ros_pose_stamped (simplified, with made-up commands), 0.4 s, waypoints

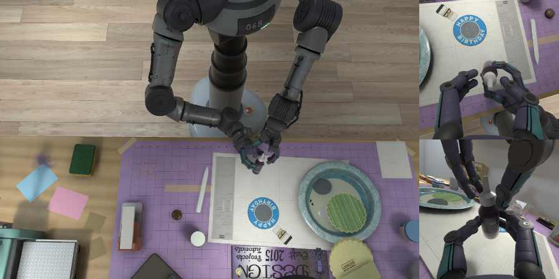R 421 -133 71, 99 5 10, 1 -93 37, 16, tips 0 -13 95, 8 15 97, -8 15 96. L 415 -120 104, 35 -39 -85, -71 -71 4, 29, tips 0 20 96, 8 -20 97, -8 -20 97. Camera 580 -367 979, -30 15 -94, 45 90 0
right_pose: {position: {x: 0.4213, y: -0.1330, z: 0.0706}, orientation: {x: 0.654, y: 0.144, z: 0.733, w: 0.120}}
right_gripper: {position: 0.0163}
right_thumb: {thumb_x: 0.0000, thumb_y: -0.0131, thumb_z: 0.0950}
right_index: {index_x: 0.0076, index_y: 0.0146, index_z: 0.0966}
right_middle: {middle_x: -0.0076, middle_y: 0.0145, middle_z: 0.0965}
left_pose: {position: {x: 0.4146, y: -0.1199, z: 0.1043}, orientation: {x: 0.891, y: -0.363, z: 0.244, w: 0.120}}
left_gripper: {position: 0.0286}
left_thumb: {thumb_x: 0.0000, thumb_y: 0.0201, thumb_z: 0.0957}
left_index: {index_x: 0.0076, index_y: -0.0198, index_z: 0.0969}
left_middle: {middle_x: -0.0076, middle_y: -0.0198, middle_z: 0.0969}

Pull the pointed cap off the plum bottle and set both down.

right_pose: {position: {x: 0.4213, y: -0.1329, z: 0.0706}, orientation: {x: 0.654, y: 0.144, z: 0.733, w: 0.120}}
right_gripper: {position: 0.0026}
right_thumb: {thumb_x: 0.0000, thumb_y: 0.0178, thumb_z: 0.0721}
right_index: {index_x: 0.0076, index_y: -0.0144, index_z: 0.0806}
right_middle: {middle_x: -0.0076, middle_y: -0.0134, middle_z: 0.0805}
left_pose: {position: {x: 0.4145, y: -0.1202, z: 0.1037}, orientation: {x: 0.892, y: -0.363, z: 0.240, w: 0.120}}
left_gripper: {position: 0.0197}
left_thumb: {thumb_x: 0.0000, thumb_y: 0.0166, thumb_z: 0.0957}
left_index: {index_x: 0.0076, index_y: -0.0153, index_z: 0.0969}
left_middle: {middle_x: -0.0076, middle_y: -0.0153, middle_z: 0.0969}
